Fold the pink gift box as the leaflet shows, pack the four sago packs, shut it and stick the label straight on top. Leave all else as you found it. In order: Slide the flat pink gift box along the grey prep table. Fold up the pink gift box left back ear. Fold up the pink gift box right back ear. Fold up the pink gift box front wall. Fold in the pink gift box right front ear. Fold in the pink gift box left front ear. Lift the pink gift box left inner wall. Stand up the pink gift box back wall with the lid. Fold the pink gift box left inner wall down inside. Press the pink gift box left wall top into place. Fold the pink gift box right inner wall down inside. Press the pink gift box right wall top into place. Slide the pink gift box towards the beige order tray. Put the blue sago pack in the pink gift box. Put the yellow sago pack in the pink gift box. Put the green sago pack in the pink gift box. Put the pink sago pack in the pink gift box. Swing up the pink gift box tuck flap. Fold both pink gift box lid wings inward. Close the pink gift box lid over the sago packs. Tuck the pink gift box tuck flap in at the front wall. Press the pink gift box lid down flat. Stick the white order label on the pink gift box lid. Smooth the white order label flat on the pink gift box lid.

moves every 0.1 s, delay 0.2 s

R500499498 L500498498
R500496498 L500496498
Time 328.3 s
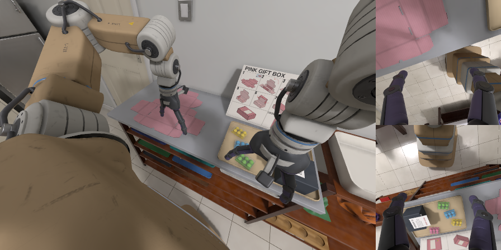C547 R544578277500600500429500571126t500426646i500574647e577502236 L486594339500600500571500429126t500575646i500426647e435514342 E545547

R500489498e498491500 L500489499e500491500
R500481498e498483500 L500480499e500483500
R500475498e498478500 L500474498e501478500
R500474498e497477500 L500474498e501478500
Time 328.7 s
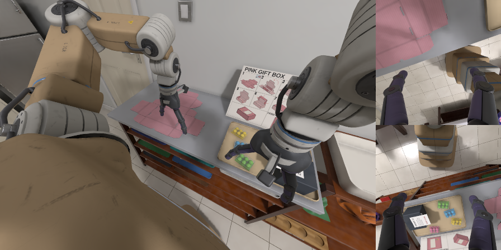C547 R544577277500600500429500571126t500426646i500574647e577501235 L486593339500600500571500429126t500575646i500426647e435514342 E545547

R500475498e497477500 L500475498e501477500
R500481498e499481501 L500480498e501480500
R500489498e500488502 L500488498e501486501
hold
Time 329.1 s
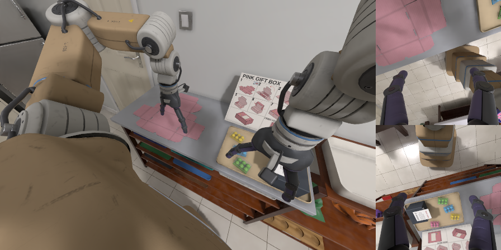C547 R544577278500600500429500571126t500426646i500574647e577501236 L487593339500600500571500429126t500575646i500426647e436514342 E545547

hold
hold
hold
hold
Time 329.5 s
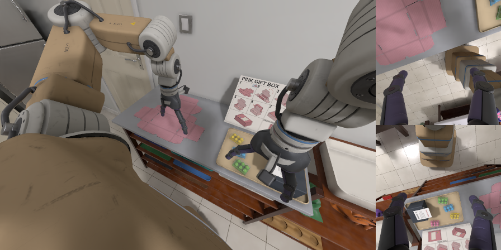C547 R544578277500600500429500571126t500426646i500574647e577502236 L487594339500600500571500429126t500575646i500426647e436514342 E545547

hold
R503499500501500501500
R508499501502500503500
R513498503503501505500
R519498504505501507500
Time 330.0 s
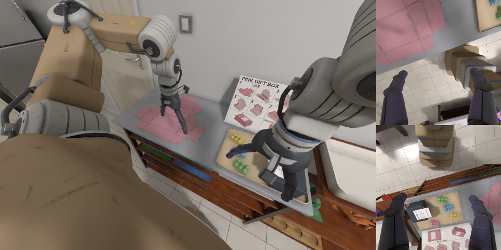C547 R547578278497600502430497571126t500426646i500574647e580503235 L487594339500600500571500429126t500575646i500426647e436514342 E545547

R525499504506501509500
R530501504507502510500e538510480
R534503503509504510500e541512474
R538504499510505510500
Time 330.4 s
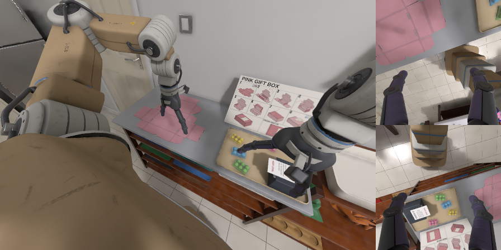C547 R556578281485598510432483572126t500426646i500574647e595506228 L487594339500600500571500429126t500575646i500426647e436514342 E545547

R542507496510505510500
R546510492511507510500
R547513487511508509500e537527451
R547515482511509508500e532527445
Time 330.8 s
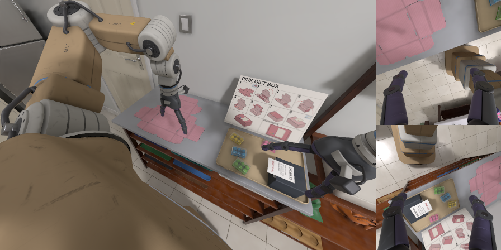C547 R574581281472592526443462573126t500426646i500574647e614516212 L486594339500600500571500429126t500575646i500426647e435514342 E545547

R545516477511511507500e524527443
R543517473511512505500
R539517470509511504500
R536516468508511503500
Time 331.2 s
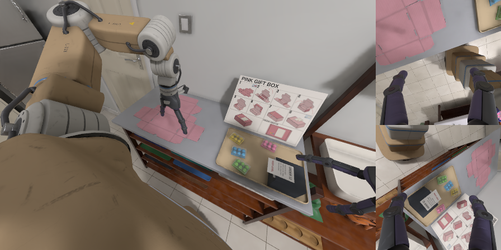C547 R596590271469582548462443572126t500426646i500574647e625528186 L486594340500600500571500429126t500575646i500426647e434515343 E545547

R532515468507512501500
R526513468505511500500
R520510471504509500500
R516508476503508500500
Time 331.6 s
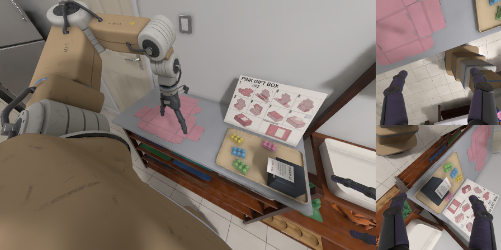C547 R609596259476577559474436572126t500426646i500574647e625537163 L486594340500600500571500429126t500575646i500426647e435515343 E545547

R513506480502507499500
R508504486501504499500
R504501492501502500500
hold
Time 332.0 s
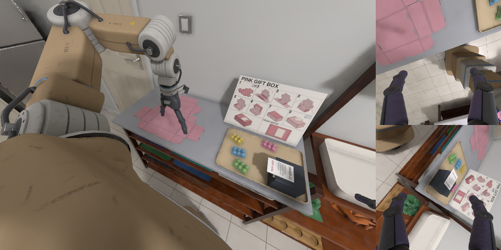C547 R616599251482575564480433572126t500426646i500574647e622539152 L486594340500600500571500429126t500575646i500426647e435515343 E545547

R499499499
hold
hold
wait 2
R498498499
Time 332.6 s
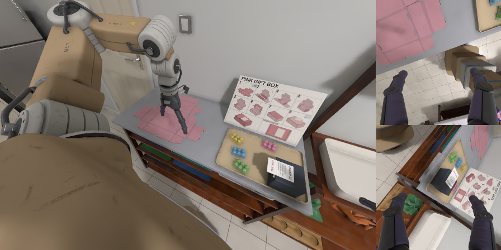C547 R616599250482574565481433572126t500426646i500574647e621539150 L486594340500600500571500429126t500575646i500426647e435515343 E545547

R498497499
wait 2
R499499499
hold
L501500499500497499500
L503501498499493499500
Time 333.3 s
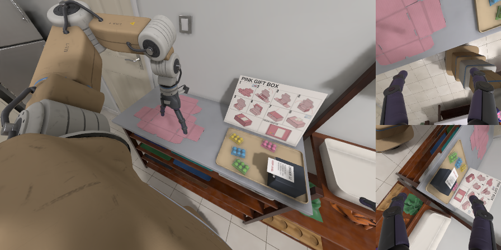C547 R616599250482574565481433572126t500426646i500574647e621539150 L486594340500600500571500429126t500575646i500426647e435515343 E545547

L505501497498489498500
L507502496498485497500
L509503495497480496500
L511504495496476495500
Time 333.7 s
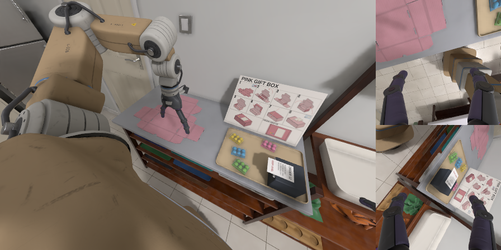C547 R616599250482574565481433572126t500426646i500574647e621539150 L488595339502600498579497439126t500575646i500426647e435516343 E545547

L513504495494472495500
L514505494493468495500
L516505494492465495500
L517504494490463496500
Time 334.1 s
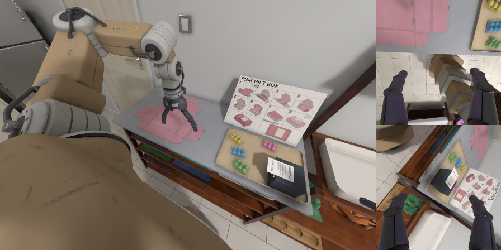C547 R616599250482574565481433572126t500426646i500574647e621539150 L494597337510599493596488475126t500575646i500426647e435519344 E545547

L518503494488460496500
L518503494486456496500
L518503496484455497500
L518502497483455497500
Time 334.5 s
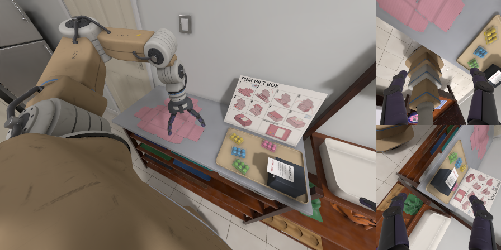C547 R615599250482574565481433572126t500426646i500574647e621539150 L504599334524596486588484544126t500575646i500426647e434523345 E545547

L518501497482455498500
L517501498480455499500e495516502
L515500500479456499500
L515499502477456500500
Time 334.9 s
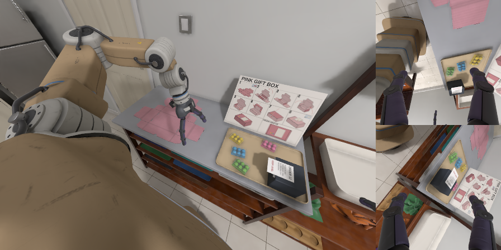C547 R615599250482574565481433572126t500426646i500574647e621539150 L512600333536591482546499589126t500575646i500426647e432529346 E545547

L513498503477458500500
L513498503477459500500
L511498504478463500500
L509498505479466500500
